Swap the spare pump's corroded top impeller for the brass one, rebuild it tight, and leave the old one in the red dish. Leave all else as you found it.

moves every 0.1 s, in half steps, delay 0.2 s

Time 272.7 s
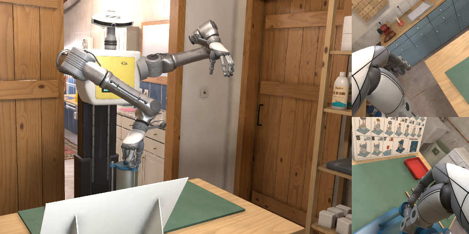C510 R459615608500600500466500406000t518539622i519563623m507548568r489545560e401515612 L546523695500600500444500583104t509510633i525388635m507387635r489387631e551494801

R496498499501384498500e428462487
R498498499501386498500
R498498499503386499500e461452501
R498498499503410497500
R498498499501454496500
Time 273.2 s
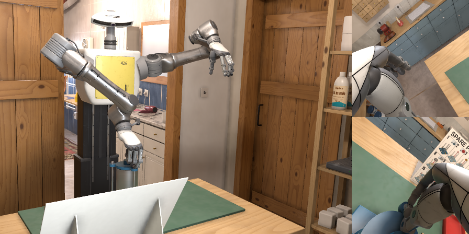C510 R459615607499600499565500424000t518539622i519563623m507548568r489545560e383503609 L546523695500600500444500583104t509510633i525388635m507387635r489387631e551494801

hold
R497498501
hold
R497498501502508501500t500504499i501496499r500501500
R497500501502524501500t500499500i500499500r500500501
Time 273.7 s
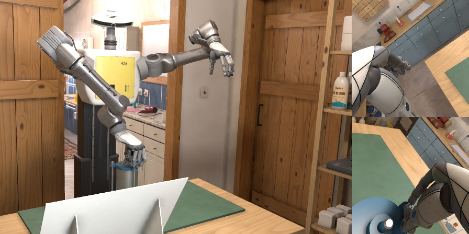C510 R459615607500600499590500457000t518539622i519563623m507548568r489546560e381498609 L546523695500600500444500583104t509510633i525388635m507387635r489387631e551494801

R497498503500550500500i500501500r500499500
R497496503498580499500r500499500e508538494
R495496502498600499500t500500499i500501500
R497496503498608499500t500499500i500501500
R499498504500610500500t500497499i500502499e574538512
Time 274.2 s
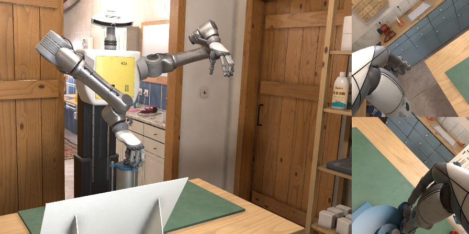C510 R459615607500600501570500429003t518538622i519565624m507548568r489545561e381503608 L546523695500600500444500583104t509510633i525388635m507387635r489387631e551494801

R500502506499610502500
R501502504499610504500t500498500
R499502504499610502500m500499504r500499504
R499502504499608502500t500499501m500499506r500499506
R499500504499608502500m500500507r500500507
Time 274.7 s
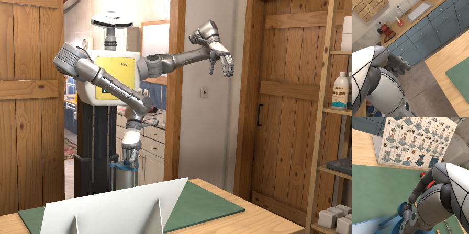C510 R459615608501600501490501401007t517535621i519567623m507548568r489545561e397514611 L547523695500600500444500583104t509510633i525388635m507387635r489387631e551495801

R499498502499608502500i500500501m500500507r500499506
R499500502500610500500m500500506r500499505
R499500502500610500500
R499500502500608500500e522542516
R497500501500606500500
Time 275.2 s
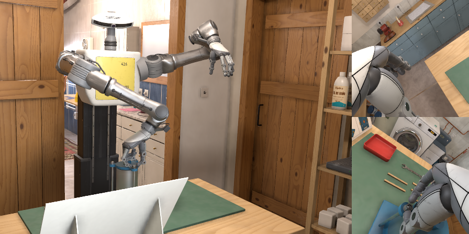C510 R459615608500600500407500462007t517534622i518568624m507547578r489543570e407527615 L546523695500600500444500583104t509510633i525388635m507387635r489387631e551495801

R498500499500606500500
R498500499501608498500
R498500499501608498500
R496500499501608498500e456530487
R494500498501608498500
